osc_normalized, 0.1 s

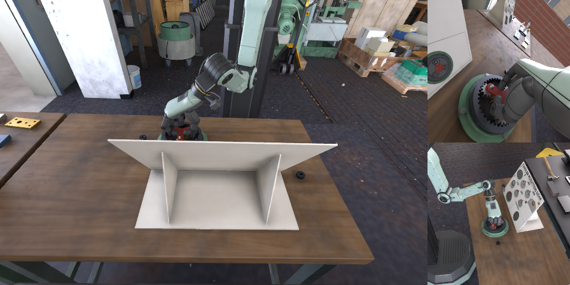R 476 -237 48, 0 0 -100, 13 -99 0, 7, tips 23 38 129, 24 73 131, 8 54 76, -14 52 68. Base. Camera 1006 -88 511, -74 -5 -68, -9 99 4

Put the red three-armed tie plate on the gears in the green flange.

[0.000, 0.000, -0.007, 0.000, 0.000, 0.000, 1.00, 0.000, 0.000, 0.000, 0.000, 0.000, 0.000, 0.000, 0.000, 0.000, 0.000, 0.000, 0.000, 0.000, 0.000, 0.000]
